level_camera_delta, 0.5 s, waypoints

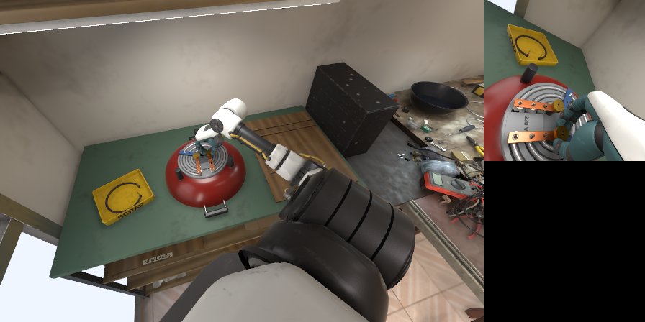R -131 590 521, 0 100 -1, -97 1 23, 17, tips 14 31 124, 23 62 125, 7 64 125, -10 40 59, -21 39 54. Base. Head -51 51. Camera 732, 0 78 63, 100 0 0

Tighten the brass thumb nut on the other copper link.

R499499501500619500486t502512497i499495498m500493497r499502497l500502498 B500500500
